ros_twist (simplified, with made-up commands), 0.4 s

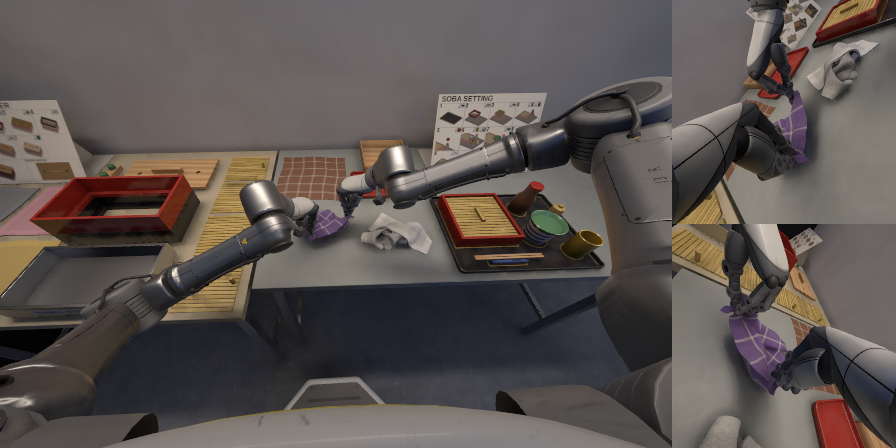R 637 -75 909, 4 -3 -100, 50 87 0, 0, tips 19 51 134, 28 57 136, 6 49 132, -11 51 131. L 561 58 908, 2 3 -100, -82 58 0, 0, tips 17 -42 134, 25 -55 136, 7 -55 135, -11 -52 132. Base. Head -3 50. Camera 133 -4 1451, 64 -3 -77, -5 -100 0

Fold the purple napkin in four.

right_twist: {linear: {x: -0.009, y: 0.014, z: 0.064}, angular: {x: 0.02, y: 0.00, z: 0.02}}
right_gripper: {position: 0.000}
right_thumb: {thumb_x: 0.000, thumb_y: 0.000, thumb_z: 0.000}
right_index: {index_x: 0.000, index_y: 0.000, index_z: 0.000}
right_middle: {middle_x: 0.000, middle_y: 0.000, middle_z: 0.000}
right_ring: {ring_x: 0.000, ring_y: 0.000, ring_z: 0.000}
left_twist: {linear: {x: 0.013, y: 0.018, z: 0.034}, angular: {x: 0.00, y: 0.00, z: -0.28}}
left_gripper: {position: 0.000}
left_thumb: {thumb_x: 0.000, thumb_y: 0.002, thumb_z: 0.000}
left_index: {index_x: 0.000, index_y: 0.000, index_z: 0.000}
left_middle: {middle_x: 0.000, middle_y: 0.000, middle_z: 0.000}
left_ring: {ring_x: 0.000, ring_y: 0.000, ring_z: 0.000}
cmd_vel: {linear: {x: 0.000, y: 0.000}, angular: {z: 0.000}}
head: {pan: 0.00, tilt: 0.00}
